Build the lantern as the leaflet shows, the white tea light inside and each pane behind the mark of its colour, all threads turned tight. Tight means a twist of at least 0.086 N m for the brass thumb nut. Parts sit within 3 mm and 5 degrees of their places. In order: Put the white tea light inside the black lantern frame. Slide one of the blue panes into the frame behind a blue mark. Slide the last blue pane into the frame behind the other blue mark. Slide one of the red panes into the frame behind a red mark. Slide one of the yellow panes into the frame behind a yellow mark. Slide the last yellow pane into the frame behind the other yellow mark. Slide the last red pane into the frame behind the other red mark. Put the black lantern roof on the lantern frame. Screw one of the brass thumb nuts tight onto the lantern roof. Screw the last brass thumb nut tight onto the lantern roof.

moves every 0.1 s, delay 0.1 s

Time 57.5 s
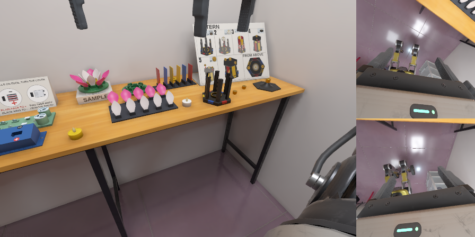C533 R523507336500600500578500563110e580477300 L457503307500600500578500563110e448473240

hold
B501500498
B502500491
B505500482
B508500473
B510500465
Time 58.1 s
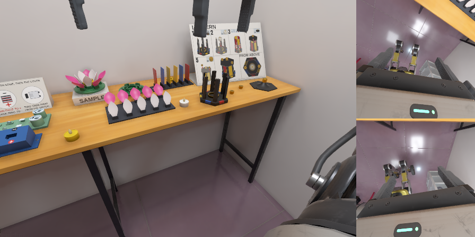C533 R525507336500600500579500561110e582477299 L458503308500600500579500562110e448473243

R501500500 B512499458
L501500500 B514499450
L501500501 B516499443
B518499437
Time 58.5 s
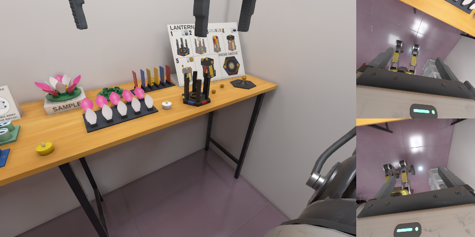C533 R524510337500600500579500561110e581480299 L457506310500600500579500561110e446476243

B519499432
B520499427
R501500500 B522499424
B523498421
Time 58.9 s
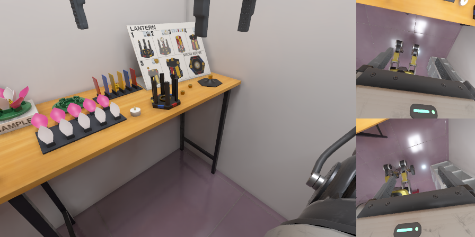C534 R526512336500600500581500558110e583483296 L459509311500600500581500558110e446479247

B523498419
L501500500 B523498418
L501500500 B523498419
B522498420
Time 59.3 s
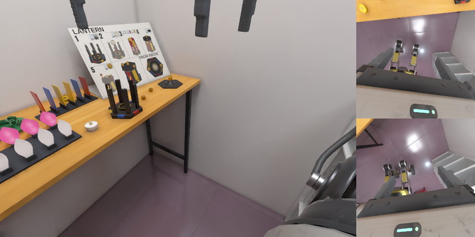C534 R523511335500600500579500561110e579482298 L456507308500600500579500561110e445477241

B521499422
B521499425
B520499429
B519499434
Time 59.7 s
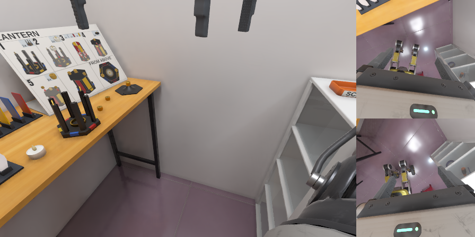C534 R527513332500600500581500558110e584483293 L459509308500600500581500559110e446479244

B517499440
B515499446
R499500500 B513499453
B511499460
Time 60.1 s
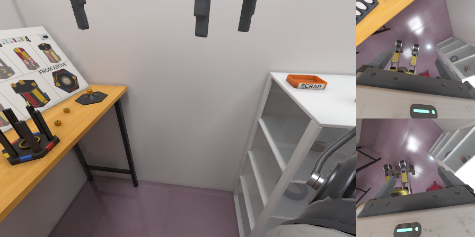C534 R522511336500600500578500562110e579482300 L456508308500600500578500562110e446478241

L499500499 B509500469
B507500477
B504500486
R499500500 L499500500
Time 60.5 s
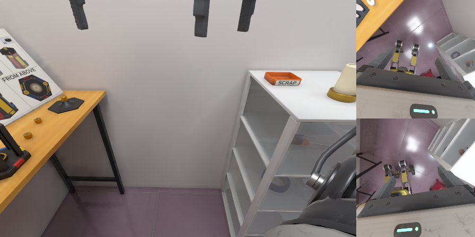C533 R523512337500600500579500561110e580483301 L457509310500600500579500562110e446478243

B502500504
B505500515
B509500525
B512501535
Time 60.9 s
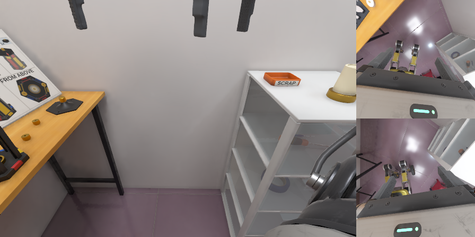C534 R519511336500600500577500564110e575482303 L453507306500600500577500564110e444477239

R499500500 B515501544
L499500499 B518501552
B520501559
B522501566
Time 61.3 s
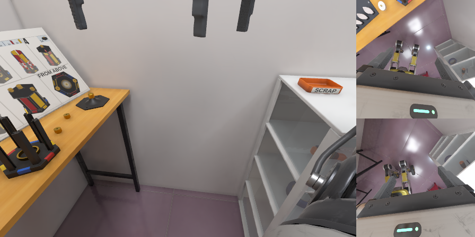C534 R518509336500600500577500564110e576480302 L453506306500600500576500565110e445475238

R499500500 B524501572
B526502576
B526502578
L499500500 B527502579
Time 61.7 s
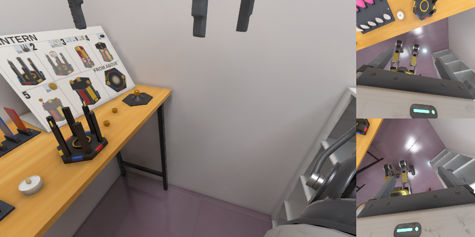C534 R516510335500600500575500566110e575480302 L451506303500600500575500566110e445476236

B527502580
B526502578
B525502575
B524502571
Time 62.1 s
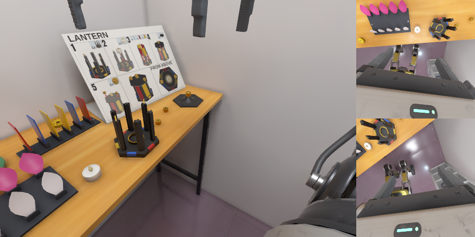C534 R515510335500600500577500564110e573480301 L449507305500600500576500565110e442476237

B522501566
B520501560
B518501552
B515501544
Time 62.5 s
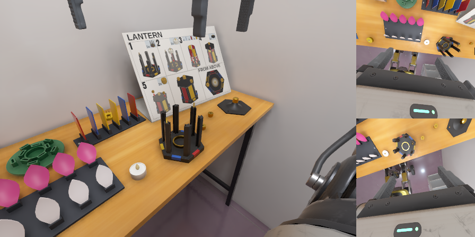C533 R515513338500600500575500566110e574484305 L451510306500600500575500566110e444479238

L501500500 B511500535
B508500525
R502500500 B505500514
R502500500 L501500500
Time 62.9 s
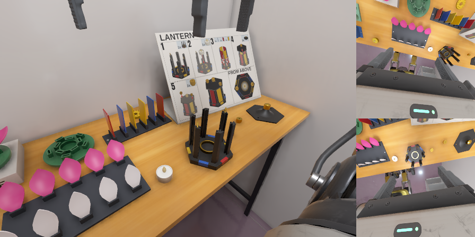C533 R514512339500600500577500564110e572483305 L449509310500600500577500564110e440478242

hold
hold
hold
R496506497499505500460 L495500496
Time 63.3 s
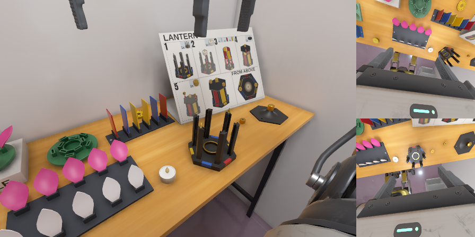C533 R516512339500600500578500563110e574483303 L450509310500600500578500563110e441478243

R492513493499510499460 L489500491e484496490
R485521487498517498463 L479500484
R480529482497524499500e496499503 L471500478
R476535479497528499500e495501506 L467499473
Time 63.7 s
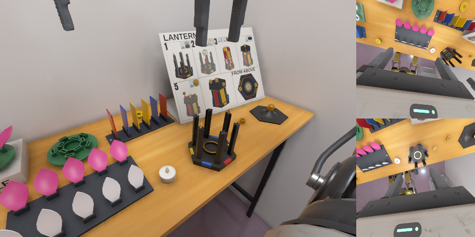C533 R513518336501600498586500551059e573481302 L446509306500600500578500563110e435477238

R475537478497530499500e493502510 L464500471
R474538477496531499500e492506516 L462500470
R473538477496532500500e492510520 L463500470
R474538478496532501500e490510520 L466500472e472504473
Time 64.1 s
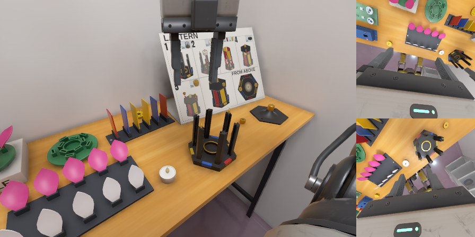C533 R501536325501600492600499503056e569484309 L428509292500600500578500563110e421473221

R475538480496530502500e490508518 L468500474e473507477
R480538484497524502500e490508516 L473500479
R486537489498516501500 L479500483
R493537494498509501500 L486500488
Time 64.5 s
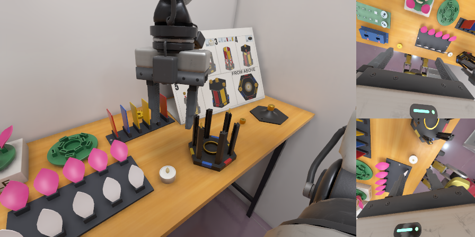C533 R491553317496599488593500464056e564486316 L416509281500600500578500563110e412475212

R497537498 L490500492
R499534500e493509511
R499529500e496514514 L499499499
R500521500e498513512
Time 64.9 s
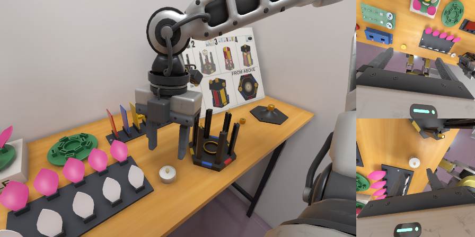C533 R490568316495599487591499460056e560490321 L412509279500600500578500563110e411476210

R500513500e498506507
R500506500
hold
hold
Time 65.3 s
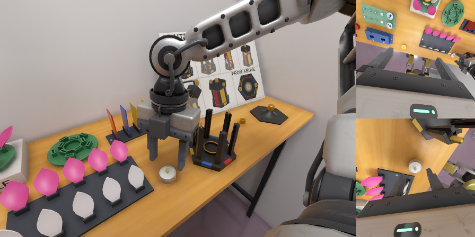C533 R490573316494599487591500460056e560492323 L412509278500600500578500563110e411476210

hold
hold
R500506500
R500513501501500500500
R501517501
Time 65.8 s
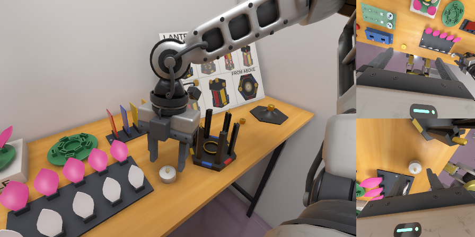C533 R490575316494599487592500460056e559492323 L412509279500600500578500563110e410476210

R501518500
R500516500
R500511500500499500500
R500505500
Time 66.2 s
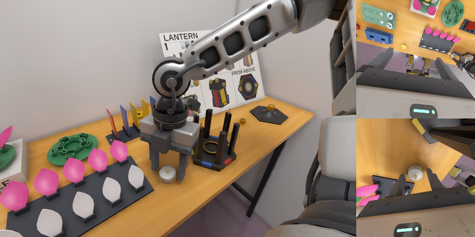C533 R490582316495599488592500460056e556494325 L412509279500600500578500563110e411476210

hold
hold
R500500500500500500477
hold
hold
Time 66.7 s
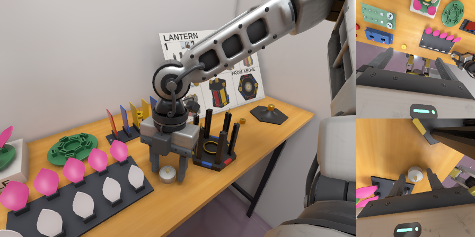C533 R490583316495599488592500461039e556494325 L412509279500600500578500563110e411476210

hold
hold
R500500500500500500495
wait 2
R500492500501500500500
R500483501502500499500
R500471501503500499500
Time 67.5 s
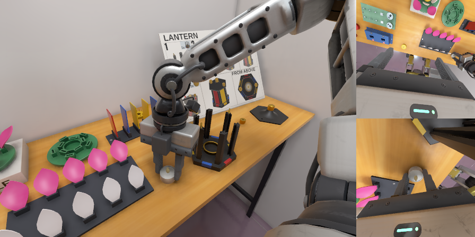C533 R490581316495599488592500460037e557492324 L412509279500600500578500563110e411476210

R500460501504500498500
R501453501505500498500
R501450502505501497500e510494490
R506452505505503497500e512498492
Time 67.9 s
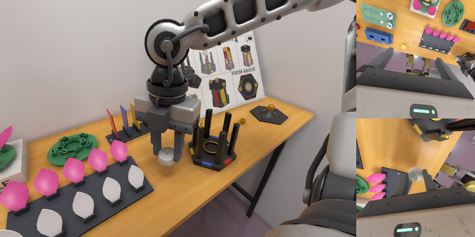C533 R490563316497600495592501460037e561488318 L412509278500600500578500563110e410476210

R513459510504506498500
R526475518503513499500 L500500500
R537491525501519499500
R541499527500520499500e535521494
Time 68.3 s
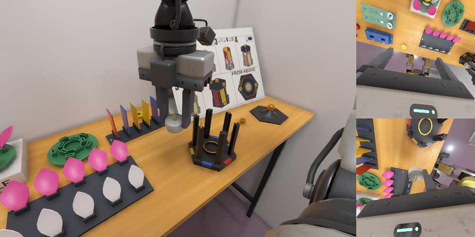C533 R498548322499600500585501448037e573491314 L412509278500600500578500563110e411476210

R540501526500519499500e532522493
R534501522500517499500
R527501518500514499500
R518501513501510499500
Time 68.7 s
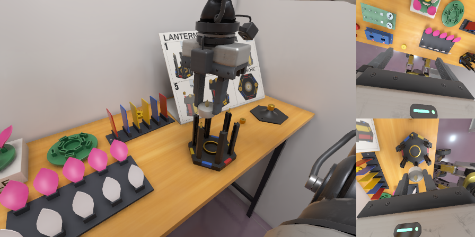C533 R514548332500600500568500427037e584500312 L412508279500600500578500563110e411476210

R512501508501506500500
R506501504500503500500
hold
hold
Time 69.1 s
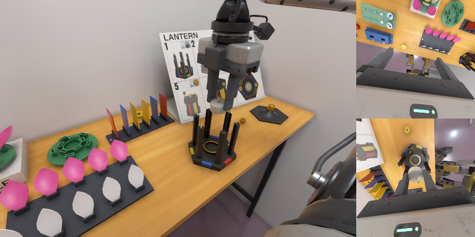C533 R519548336500600500562500421037e586503312 L412508279500600500578500563110e411476210

hold
hold
R500507501
R500515501500499500500
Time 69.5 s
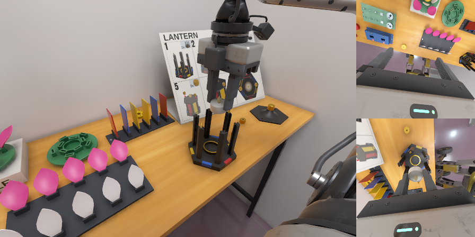C533 R519549336500600500562500422037e586503312 L412508278500600500578500563110e411476210

R500524501
R499531501
R500537501
R500538500
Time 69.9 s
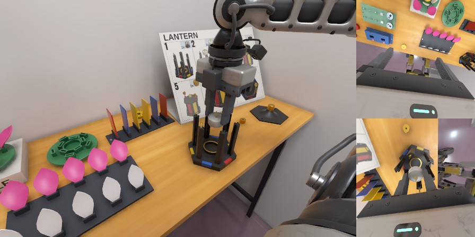C533 R519562336500600500563500422037e588509315 L412508279500600500578500563110e411476210

R500533500
R500527500
R500519500
R500512500
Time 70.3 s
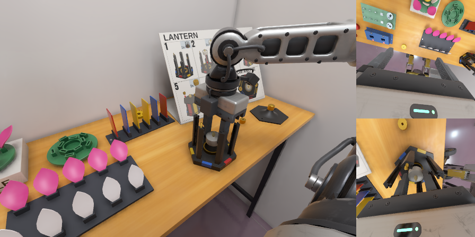C533 R519574336500600500563500422037e588513317 L412508279500600500578500563110e411476210

hold
R500502500
R500500500
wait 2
R499501500
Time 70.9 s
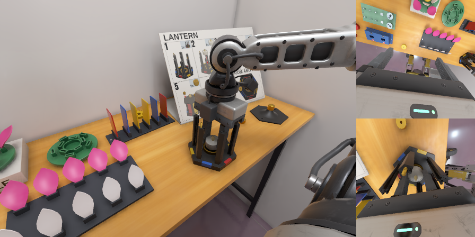C533 R519576336500600500563500422037e588514317 L412508279500600500578500563110e411476210

R499503500
R498504499
R497505498
R498504499
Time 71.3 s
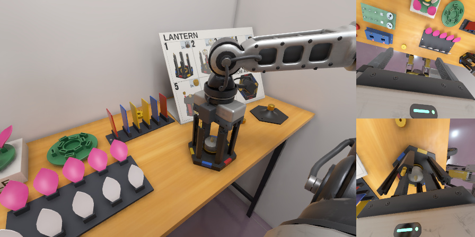C533 R518577336500600500563500422037e587514318 L412508279500600500578500563110e411476210

R499504499
hold
hold
hold
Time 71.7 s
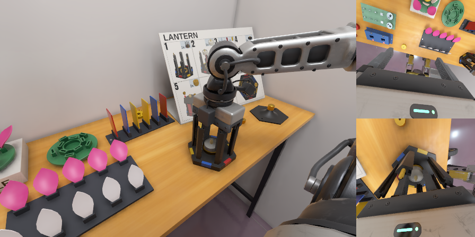C533 R518578336500600500563500422037e587514318 L412508279500600500578500563110e410476210

R499500499500500500510
R499500499500500500509
hold
hold
hold
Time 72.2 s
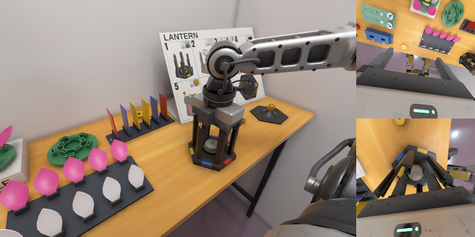C533 R518578335500600500563500422046e587513318 L412508279500600500578500563110e411476210

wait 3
R500499500 L500499500
R500494500e501495500 L500494500e501493500
R500487500e501488500 L500487500e501485500
R500481500e500482500 L500481500e500480500
R500477500e500479499 L500477500e500479501
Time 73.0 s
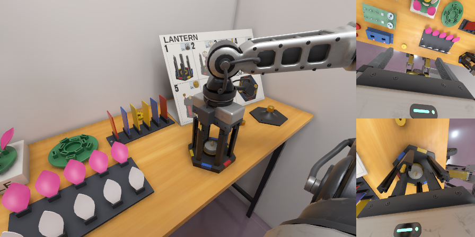C534 R523579333500600501562500422046e592515315 L417509276500600500578500563110e415476208

R500474500e500477499 L500474500e501479502
R500476500e500478499 L500476500e501479501
R500480501e500480500 L500480500e500479500
R500481501e500480500 L500481500e500479500
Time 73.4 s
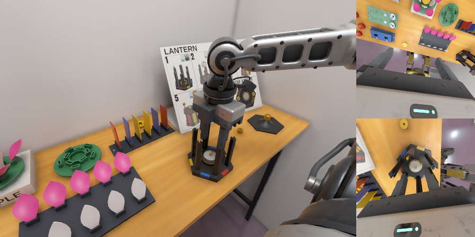C534 R521573333500600500563500422046e591510316 L416503276500600500577500564110e415472207

R500480500e500480500 L500480500e500480500
R500481500e500480500 L500481500e499480500
R500480500e500479500 L500480500e500480500
R500480500e500480500 L500480500e500480500
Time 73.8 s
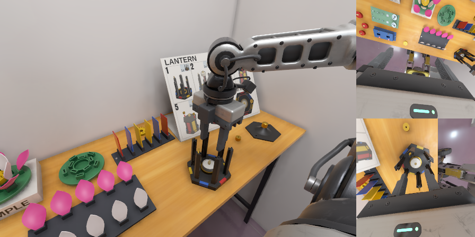C534 R523572333500600501562500422046e593509315 L417502276500600500578500563110e416471208

R500480500e501480500 L500480500e500480500
R500481500e501480500 L500481500e500480500
R500481500e500480500 L500481500e500480500
R500481500e500481500 L500481500e499480499
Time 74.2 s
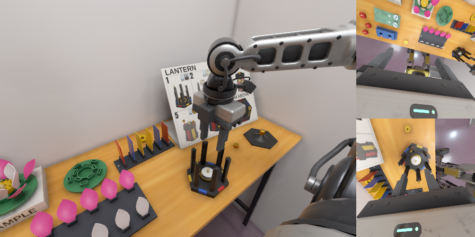C533 R522573332500600500562500421046e591509314 L416503276500600500578500562110e414471208

R500485500e500481501 L500485500e498480498
R500492500e500487501 L500492500e498486498
hold
hold
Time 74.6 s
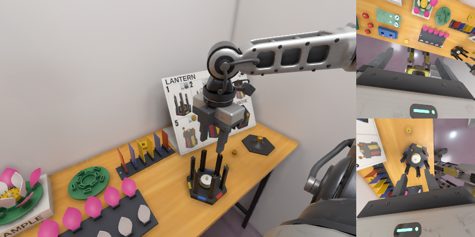C533 R522577332500600500562500421046e591512314 L415507276500600500578500562110e413474207

L500499500
hold
R500499500
hold
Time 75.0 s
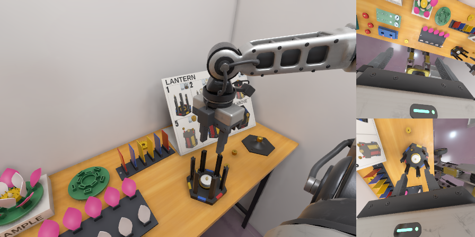C533 R522578332500600500562500421046e591513314 L415508276500600500578500562110e413475207

R501499500500501501500
R501500501500504501500
R502500502499507501500
R503500503499509501500
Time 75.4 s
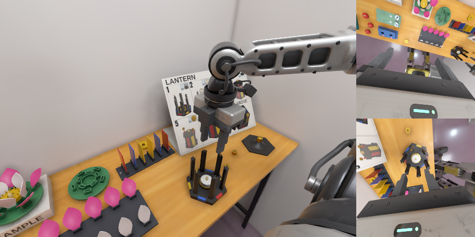C533 R522578332499600500558501419046e592514313 L415508276500600500578500562110e413475207

R504500504499512502500e507507496
R504501505499514503500
R503501504498516503500
R503502504497518503500e507516498
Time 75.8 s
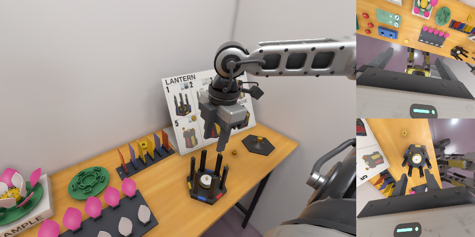C533 R524578334495600498539500408046e595519312 L415508276500600500578500562110e413475207

R501503504496519503500e507519499
R499504503496520504500e504520500
R497505502495521503500e502521502
R495505502494521503500e500523504
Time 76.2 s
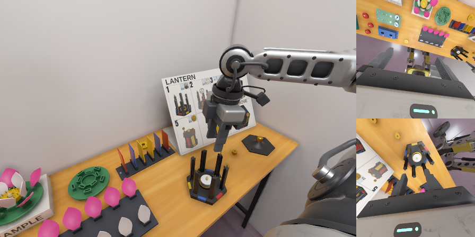C533 R524579335489599494510496401046e597528312 L415508276500600500578500562110e413475207

R492506502494520503500e498524506
R488505501494519503500e495523507
R486504499493519501500e491522509 Le500500499
R483503499493518500500e488520513
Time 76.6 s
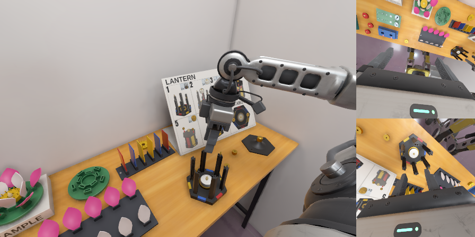C533 R519582335483598489481486403046e595537315 L415508276500600500578500562110e413475207

R480502499494518500500e484518514
R479501499494517499500e481515515
R479499499495515497500e480510516
R478498499497514496500e477505517
